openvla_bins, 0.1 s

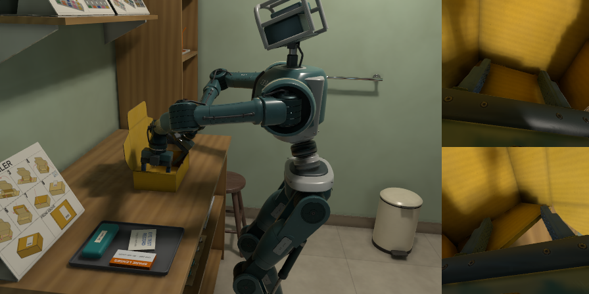R -231 34 1641, -65 67 36, -73 -68 -7, 81. L -252 128 1458, -13 94 30, 99 16 -6, 80. Base. Camera 649, 2 -94 -34

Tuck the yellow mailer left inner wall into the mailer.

128 128 128 128 128 128 185 128 128 128 128 128 128 185 128 128 128
